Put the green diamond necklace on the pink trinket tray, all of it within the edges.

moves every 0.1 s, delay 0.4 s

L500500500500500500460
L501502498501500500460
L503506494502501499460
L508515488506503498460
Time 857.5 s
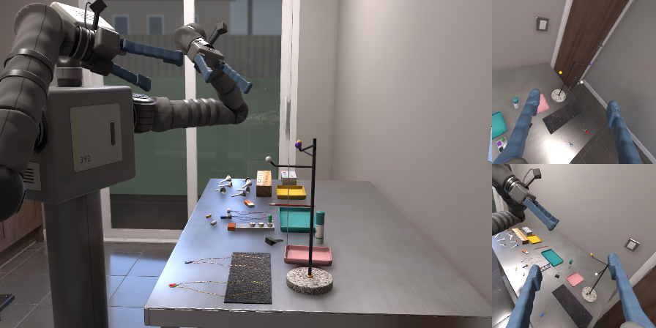C511 R458505503577529557564460434124e407548410 L492512556550550429428478434124e492537653

L513524480509505497460
L519534473512506496460
L523541467514507495460
L526545464516508494460
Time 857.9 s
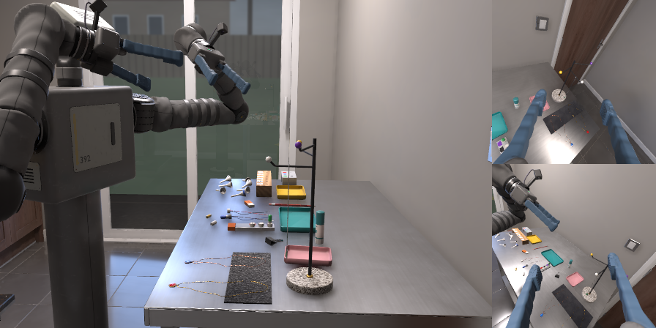C511 R458505503577529557564460434124e407548410 L492513555550550429428479434089e492537653

L527547463516509493479
L529548463516509493500
L529548463515510492500
L530548462514510492500
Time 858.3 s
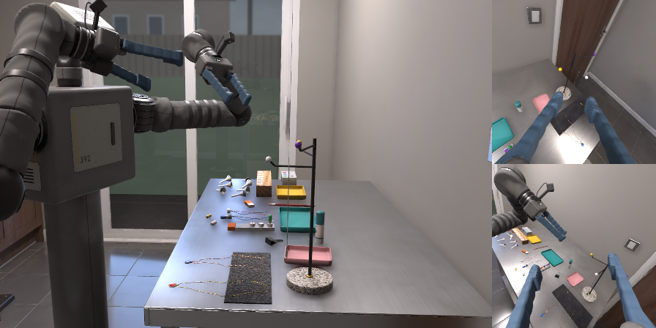C511 R458505503577529557564460434124e407548410 L499524546547558434423491437037e495539649

L529547461513511491500
L529545459513511491500
L529543457512512491500e511515465
L527538457511512492500
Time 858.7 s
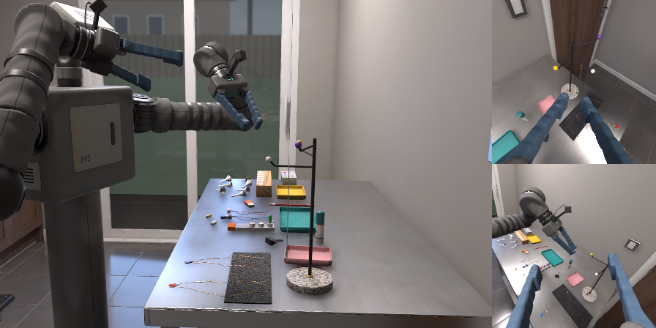C511 R458505503577529557564460434124e407547410 L508540534545566440416509446022e499542641

L524534459510511492500
L519526466508509493500
L514518474505507495500
L509510484503504497500
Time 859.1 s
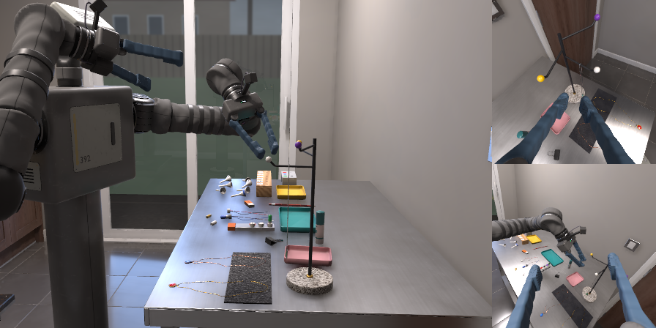C511 R458505503577529557564460434124e407547410 L518554520544570444412524460022e502546631

hold
hold
hold
hold
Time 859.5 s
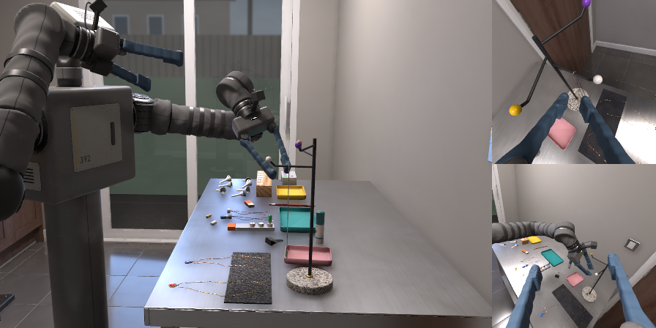C511 R458505503577529557564460434124e407547410 L524563509543572446410533472022e505549621

L501500497
L503500493
L506500486
L508500482
L507500483
L506500486e502496489
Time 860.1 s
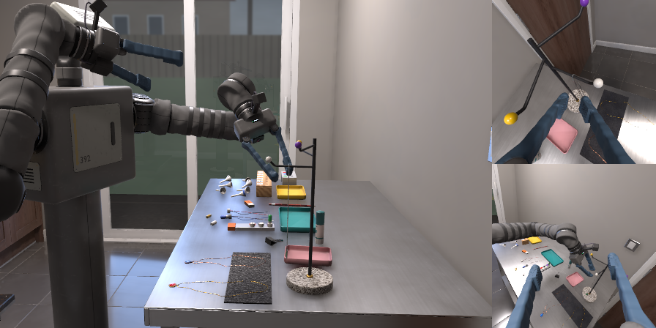C511 R458505503577529557564460434124e407548410 L524564508544572446410534473022e505549619

L504500492
hold
hold
hold
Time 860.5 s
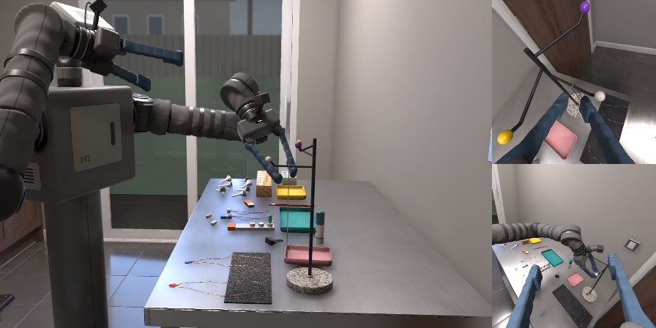C511 R458505503577529557564460434124e407548410 L526564503543572446410534473022e506549615

L500500500500500500478
hold
hold
hold
hold
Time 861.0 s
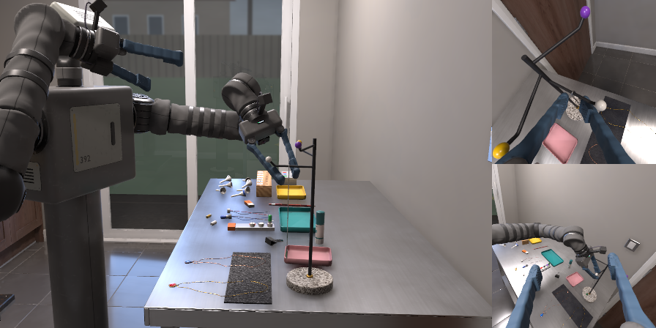C511 R458505503577529557564460434124e407548410 L527564501544572446410534473022e506548613

hold
hold
hold
hold
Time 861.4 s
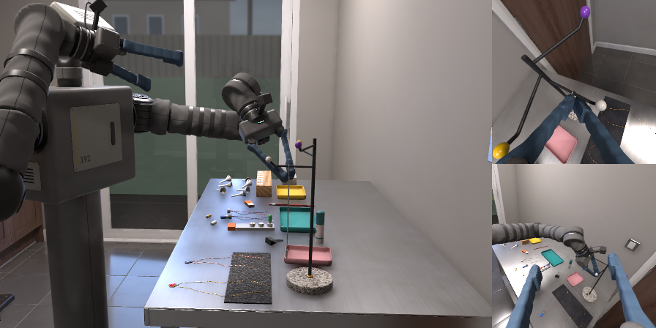C511 R458505503577529557564460434124e407548410 L527564501544572446410534473000e506548613

L500498502
L499496505
L499491509
L498487510
L496481509
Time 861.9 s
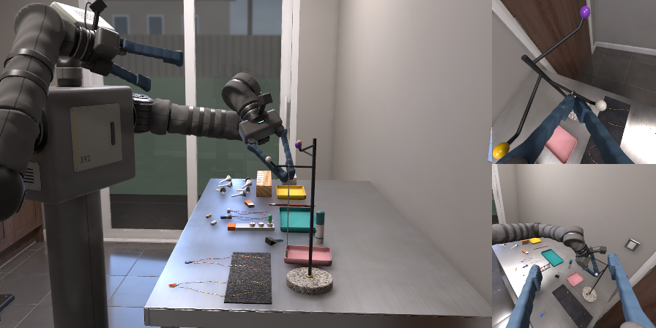C511 R458505503577529557564460434124e407548410 L527564501544572446410534473000e506548613

L495476505
L494473500
L493473495
L490476492
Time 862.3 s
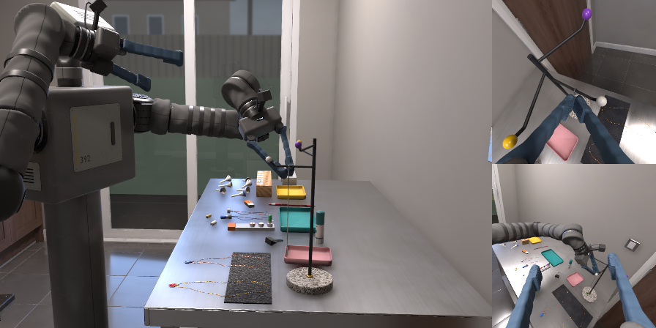C511 R458505503577529557564460434124e407548410 L527561503544572446410534473000e506546615

L487480492
L483487495
L480494499
L477498501
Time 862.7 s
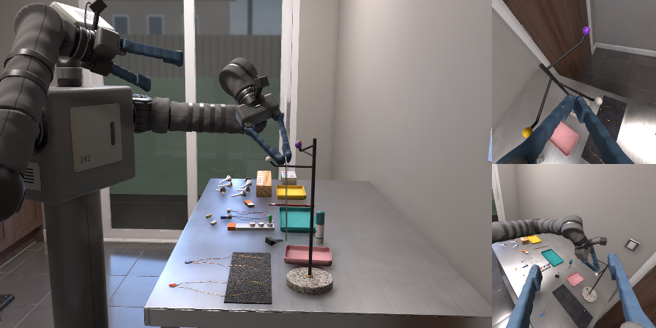C511 R458505503577529557564460434124e407548410 L525553504544572446410534473000e507541614

L476501502
L474502503
L475502503
L479502503
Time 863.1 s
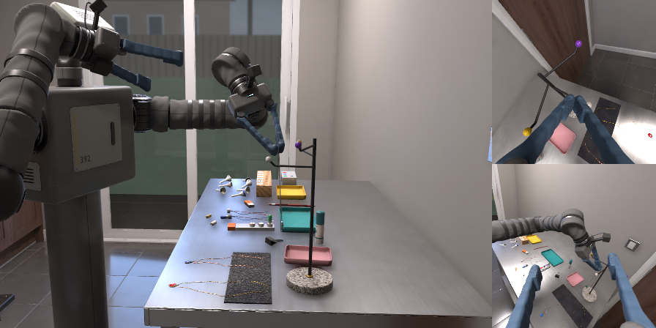C511 R458505503577529557564460434124e407548410 L520548502544572446410534473000e507536611

L484502502
L490502501
hold
hold
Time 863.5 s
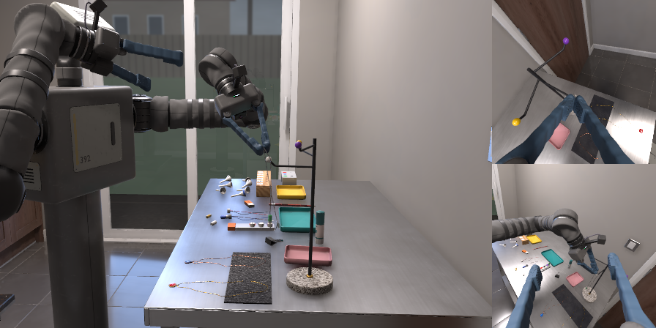C511 R458505503577529557564460434124e407548410 L512548503544572446410534473000e507535610

hold
hold
hold
hold
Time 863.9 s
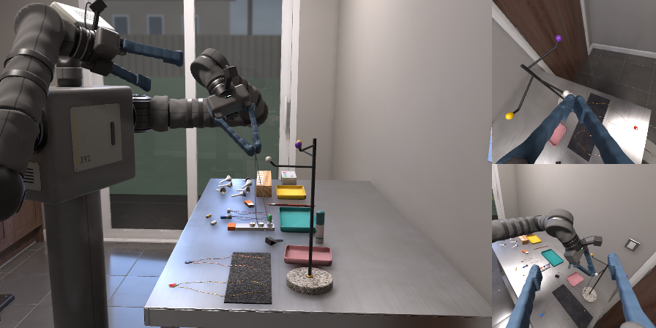C511 R458505503577529557564460434124e407548410 L508549503544572446410534473000e508535610

hold
hold
hold
hold
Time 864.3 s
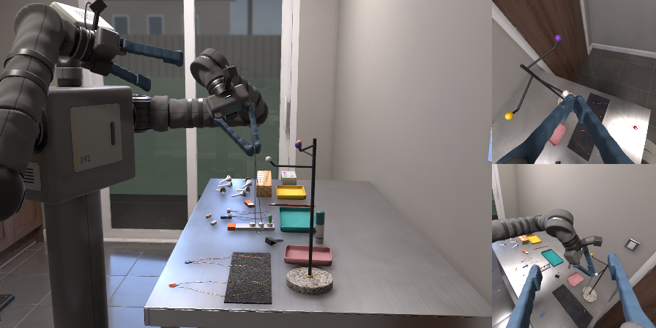C511 R458505503577529557564460434124e407548410 L508549503544572446410534473000e508535610

hold
hold
hold
hold
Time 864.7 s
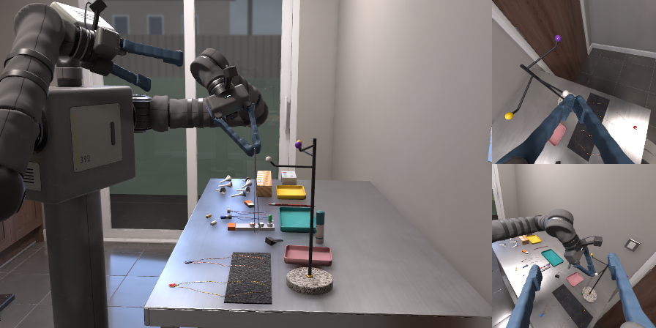C511 R458505503577529557564460434124e407548410 L508549503544572446410534473000e508535610

hold
hold
hold
hold
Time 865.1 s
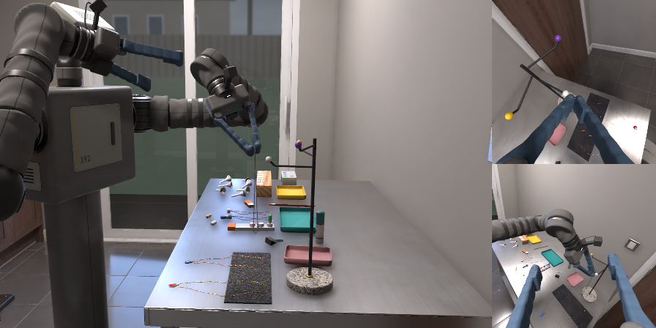C511 R458505503577529557564460434124e407548410 L508549503544572446410534473000e508535610

hold
hold
L501502502
L502504504499499501500
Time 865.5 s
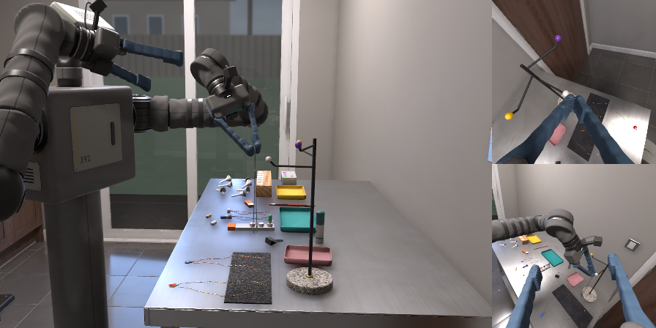C511 R458505503577529557564460434124e407548410 L508549503544572446410534473000e508535610

L505508508499498502500
L508512511498497503500
L513516515498495504500
L518519519497494505500
L524521522496492506500
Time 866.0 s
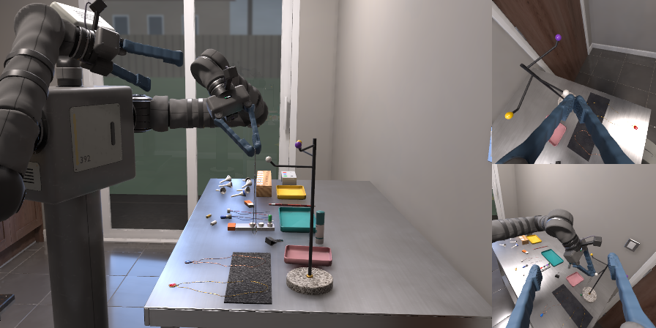C511 R458505503577529557564460434124e407548410 L508549504544572446410534473000e507535611

L530523525496491507500
L536524527496491507500
L540523528496490507500
L544521528495490507500
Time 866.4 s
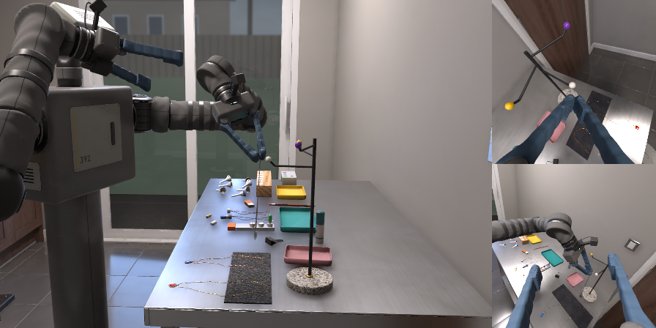C511 R458505503577529557564460434124e407548410 L512554508543573447410529468000e507540616

L545518528495490508500
L546515527495490508500
L544513527496490507500
L540510525496491506500
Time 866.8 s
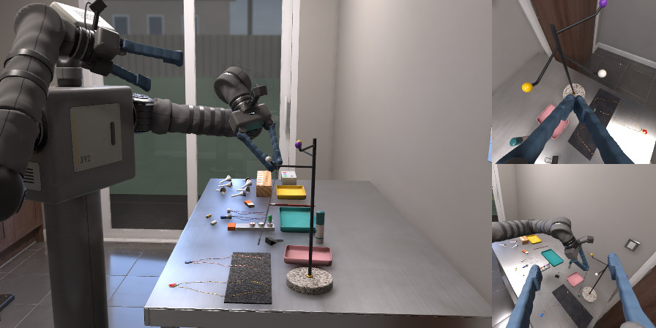C511 R458505503577529557564460434124e407548410 L523562517542574447412520457000e504548627

L535508522496492506500
L529505518497493505500
L524504515498494504500
L517502511498496502500
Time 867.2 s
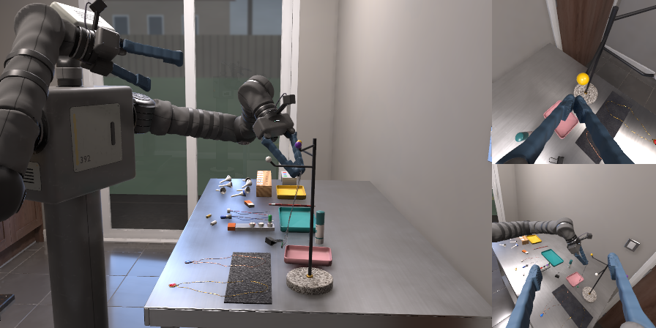C511 R458505503577529557564460434124e407548410 L538567525541575448416510447000e500553635

L512501508499497501500
L506500505
L503500502
hold
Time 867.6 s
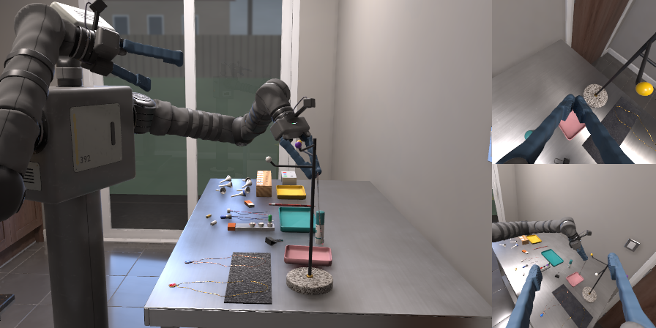C511 R458505503577529557564460434124e407548410 L548569532541576449420502440000e498554638

hold
hold
hold
hold
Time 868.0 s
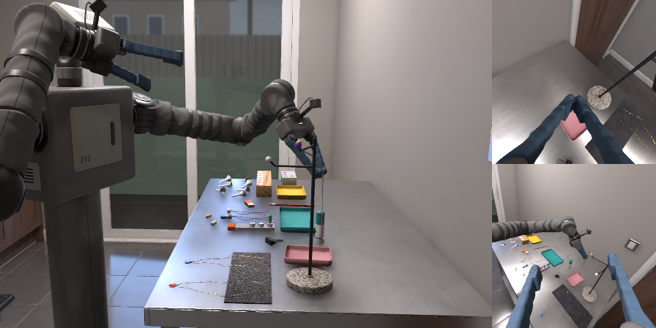C511 R458505503577529557564460434124e407548410 L551570534541575449422501438000e498554639

L500500500499500501500
hold
hold
L500500500500500500500
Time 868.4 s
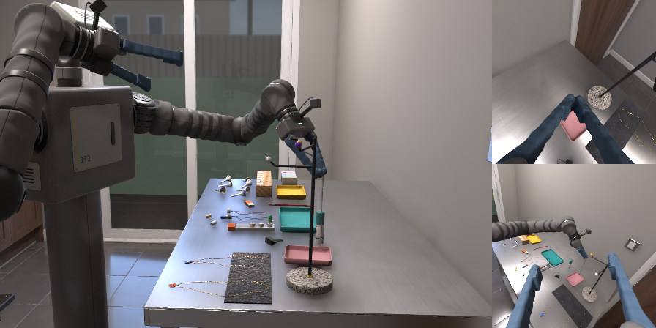C511 R458505503577529557564460434124e407548410 L551570534541575449422501438000e498554639

hold
L500502500
L499505500
L498510500501500500500
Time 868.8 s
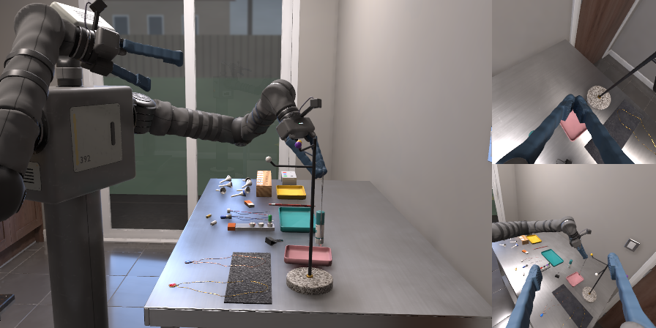C511 R458505503577529557564460434124e407548410 L551570534541575448422500438000e498554639

L497515501
L494520501501500501500
L490522502
L486523502501500501500
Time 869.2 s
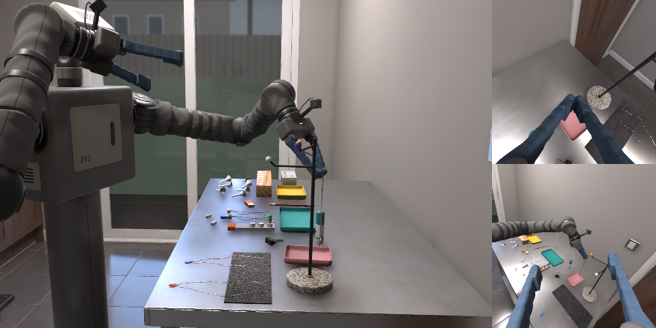C511 R458505503577529557564460434124e407548410 L551570534541575449422500438000e498555639

L483523502
L482523502501500501500
L482524502501500501500
L484527503501500501500
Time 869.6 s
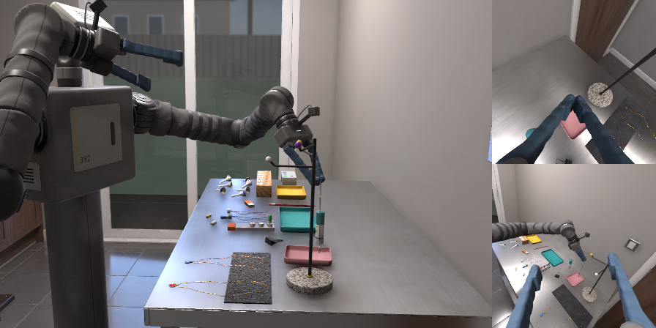C511 R458505503577529557564460434124e407548410 L549576534540576449422500438000e496557640

L486531502502500502500
L488536502
L492539501502500502500
L495545501502500502500
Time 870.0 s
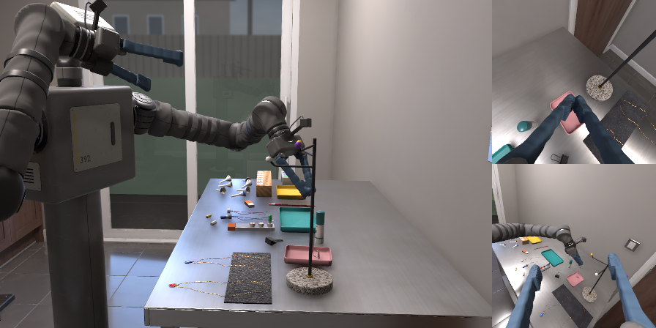C511 R458505503577529557564460434124e407548410 L544583535540577450422500438000e494560643

L499547500502500502500
L501549500502500502500
L502548500502500501500
L501543500502500501500
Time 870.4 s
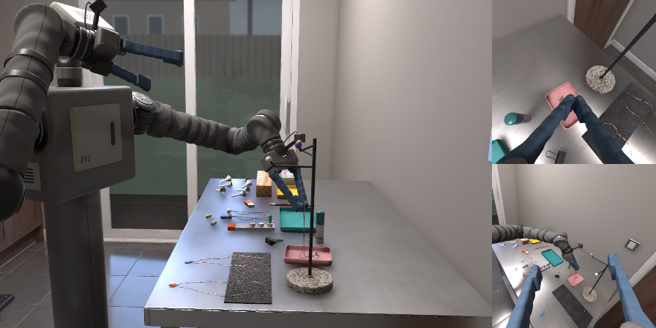C511 R458505503577529557564460434124e407548410 L540595536539579452422500438000e492564645

L502536501502500501500
L501526500
L501518500
hold
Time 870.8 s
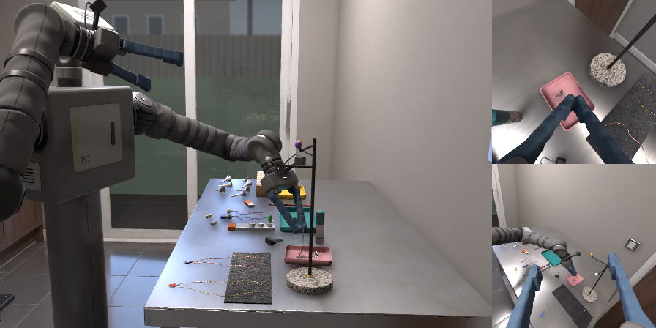C511 R458505503577529557564460434124e407548410 L540610536537581454422499438000e489570644

hold
hold
hold
L500500500500500500530
